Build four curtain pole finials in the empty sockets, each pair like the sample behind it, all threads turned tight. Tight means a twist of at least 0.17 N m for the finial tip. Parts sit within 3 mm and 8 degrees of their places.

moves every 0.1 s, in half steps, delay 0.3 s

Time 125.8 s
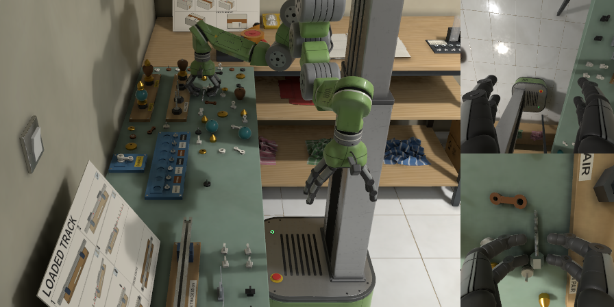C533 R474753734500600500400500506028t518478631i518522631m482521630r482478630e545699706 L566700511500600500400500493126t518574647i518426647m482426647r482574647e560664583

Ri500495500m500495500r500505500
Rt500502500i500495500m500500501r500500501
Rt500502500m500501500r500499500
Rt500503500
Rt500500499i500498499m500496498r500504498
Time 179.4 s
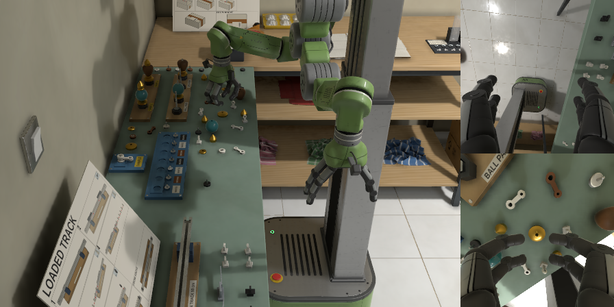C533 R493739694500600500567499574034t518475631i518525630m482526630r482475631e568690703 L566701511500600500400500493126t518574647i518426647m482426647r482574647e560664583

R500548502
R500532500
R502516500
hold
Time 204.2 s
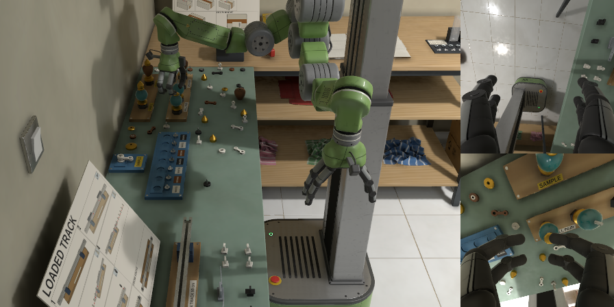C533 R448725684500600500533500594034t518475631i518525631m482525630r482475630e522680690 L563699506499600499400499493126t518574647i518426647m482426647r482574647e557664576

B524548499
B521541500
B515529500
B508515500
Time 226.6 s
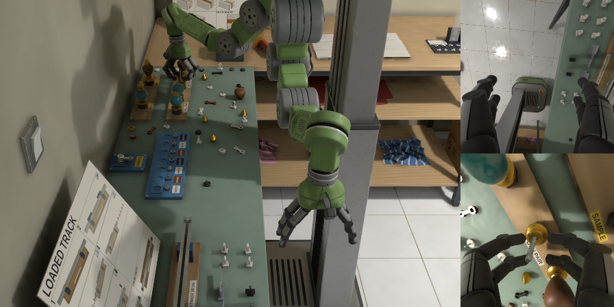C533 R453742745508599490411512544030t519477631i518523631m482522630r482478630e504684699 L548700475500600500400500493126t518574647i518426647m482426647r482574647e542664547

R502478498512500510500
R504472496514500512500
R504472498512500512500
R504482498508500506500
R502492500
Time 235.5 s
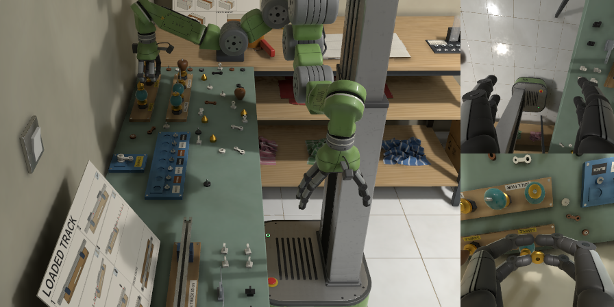C533 R433718701500600500489500401000t519489628i518505626m482517630r482483630e507679705 L564700512500600500400500493126t518574647i518426647m482426647r482574647e560663587

B482458500
B486468500
B491478500
B496490500
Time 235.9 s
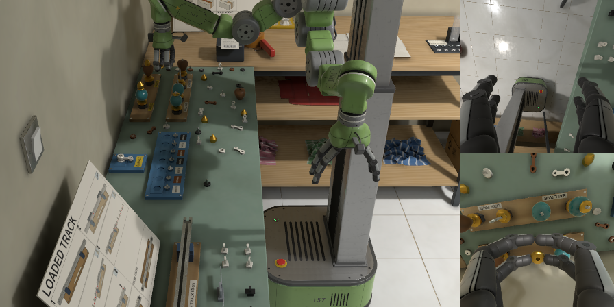C533 R443718724500600499489500401000t519489628i518505626m482517630r482483630e516679727 L574700536500600500400500493126t518574647i518426647m482426647r482574647e569664609

R498500492500500500500
R500500494
hold
hold
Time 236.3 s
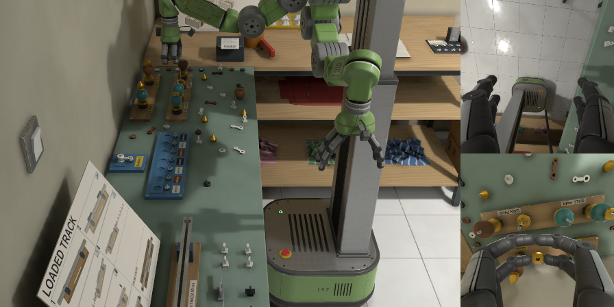C533 R446718732500600499489499401000t519489628i518505626m482517630r482483630e519679732 L577700544500600500400500493126t518574647i518426647m482426647r482574647e571664614

hold
hold
hold
hold
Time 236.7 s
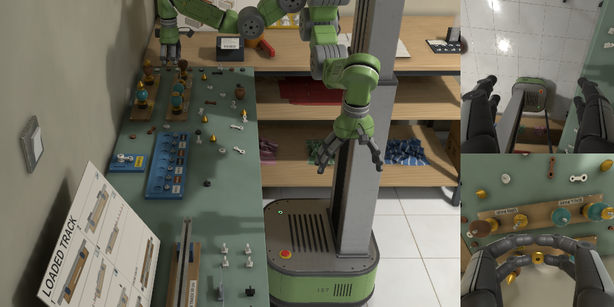C533 R445718731500600499489500401000t519489628i518505626m482517630r482483630e519680732 L576701542500600500400500493126t518574647i518426647m482426647r482574647e571663614

hold
hold
hold
R498502488
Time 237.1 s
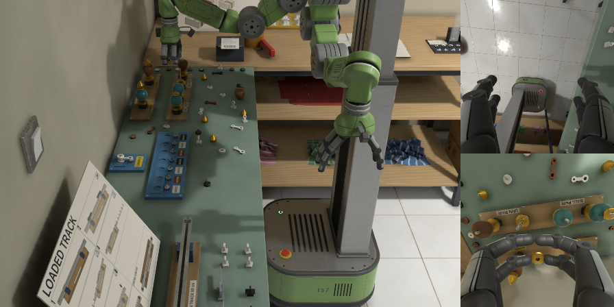C533 R446718731500600499488499401000t519489628i518505626m482517630r482483630e519680732 L577700543500600500400500493126t518574647i518426647m482426647r482574647e571664615

R492506470
R486510448
R485514434
R485514440
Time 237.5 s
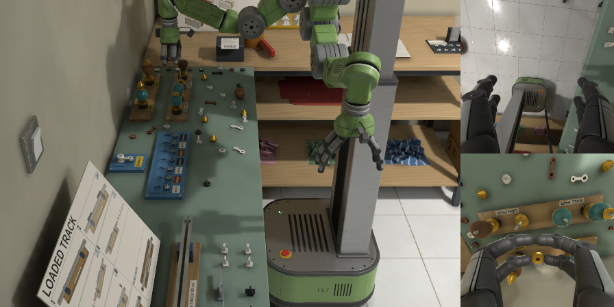C533 R445719729500600499489499401000t519489628i518505626m482517630r482483630e518679731 L577700542500600500400500493126t518574647i518426647m482426647r482574647e571664615

R488510456
R496502480
R502500494
hold
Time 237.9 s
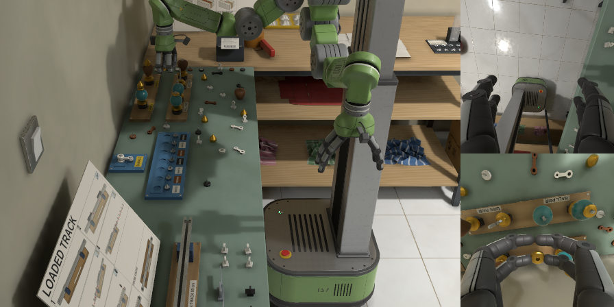C533 R441722717501600500489500401000t519489628i518505626m482517630r482483630e515678726 L577701542500600500400500493126t518574647i518426647m482426647r482574647e571664615

hold
hold
hold
R518500502
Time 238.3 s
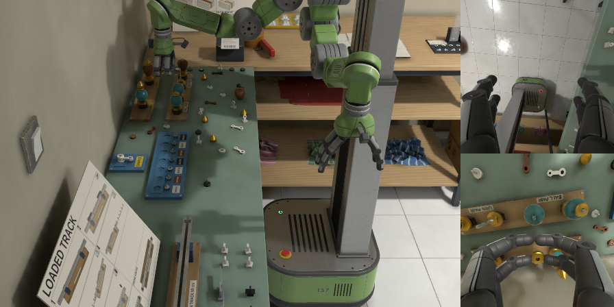C533 R441722715500600499489499401000t519489628i518505626m482517630r482483630e515678726 L577700542500600500400500493126t518574647i518426647m482426647r482574647e571664615

R538502502
R556506501
R562506501
R556510501
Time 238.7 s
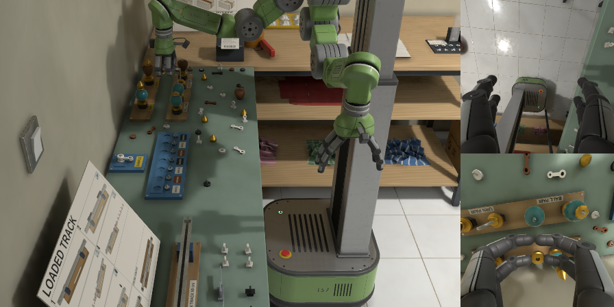C533 R444723715500600499488499401000t519489628i518505626m482517630r482483630e518680726 L576701542500600500400500493126t518574647i518426647m482426647r482574647e571664615

R542514500
R522518500
R508518500
R500516502
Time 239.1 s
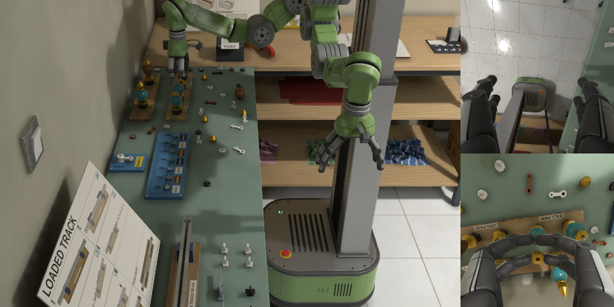C533 R455725715499600499489499401000t519489628i518505626m482517630r482483630e528686727 L577701542500600500400500493126t518574647i518426647m482426647r482574647e571664615

R502516502
R502516502
R502518502t500499500
R502512502t500497501i500505502m500496498r500504498
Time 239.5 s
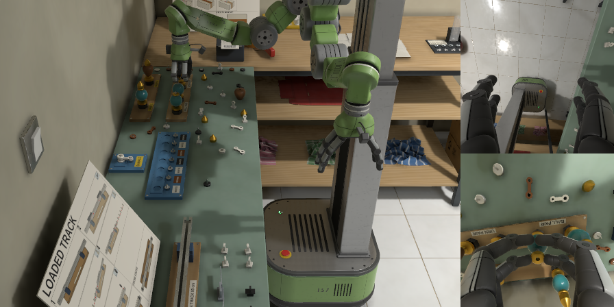C533 R456729715500600499489499401000t519489628i518505626m482517630r482483630e529687727 L576701542500600500400500493126t518574647i518426647m482426647r482574647e571664615

Rt500492502i500512503m500501500r500498500
Rt500490503i500517504m500505501r500494501
R502500502t500491502i500514503m500506501r500493501
hold
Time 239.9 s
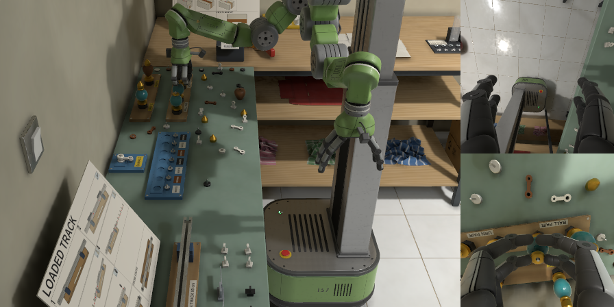C533 R456731715500600499489499401007t519486629i518509628m482518630r482483630e530688727 L577701542500600500400500493126t518574647i518426647m482426647r482574647e571664615

Rm500502500r500498500
hold
hold
hold
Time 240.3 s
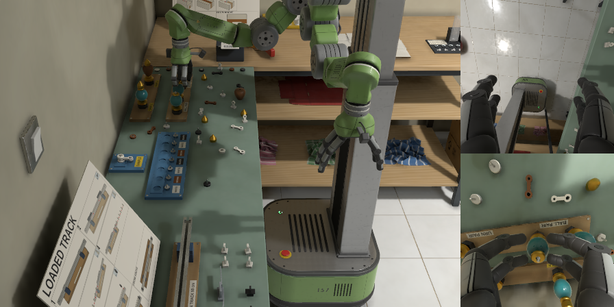C533 R456731715500600499489499401030t519477631i518523631m482523630r482477630e530688727 L577701542500600500400500493126t518574647i518426647m482426647r482574647e571664615

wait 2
R508484502t500496500i500505500m500505500r500495500
R516472504t500493500i500507500m500507500r500493500
R538472508i500507500
R560482513
R582496517
R594508521
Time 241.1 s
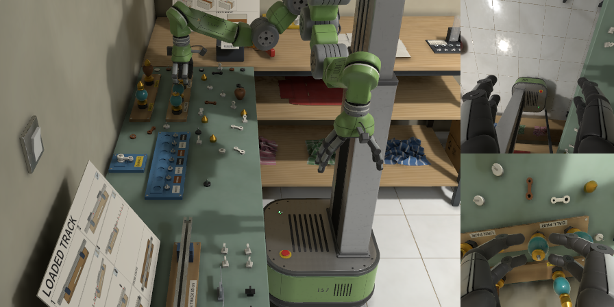C533 R458728715500600499489499401039t519472631i518527631m482527631r482473631e532688727 L577701542500600500400500493126t518574647i518426647m482426647r482574647e571664615

R600516521
R600518521
R602520521
R602520521
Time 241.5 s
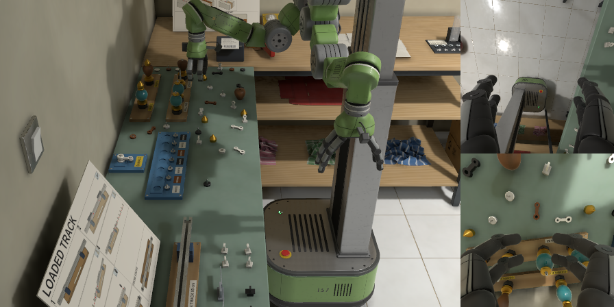C533 R475727718499600499489499401045t519470631i518530631m482530631r482470631e550692730 L577701542500600500400500493126t518574647i518426647m482426647r482574647e571664615

R596520519
R586518519
R568514515
R546510510
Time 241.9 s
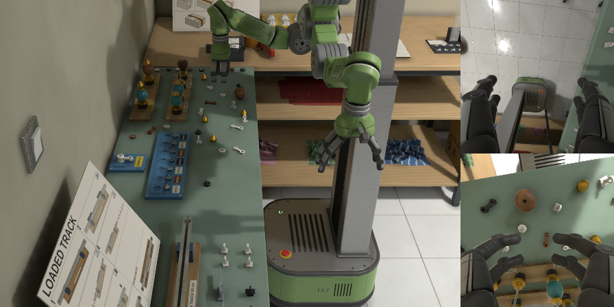C533 R496731722499600499489499401045t519470631i518530631m482530631r482470631e570695733 L577701542500600500400500493126t518574647i518426647m482426647r482574647e571664615

R524506504
hold
hold
hold
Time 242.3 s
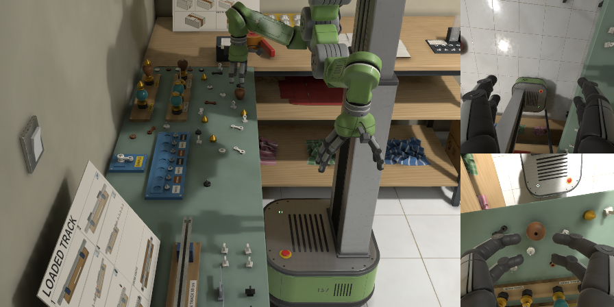C533 R509734725499600499489499401045t519470631i518530631m482530631r482470631e581695735 L577701542500600500400500493126t518574647i518426647m482426647r482574647e571664615

R500516504
R500534504
R500548504
R500552502
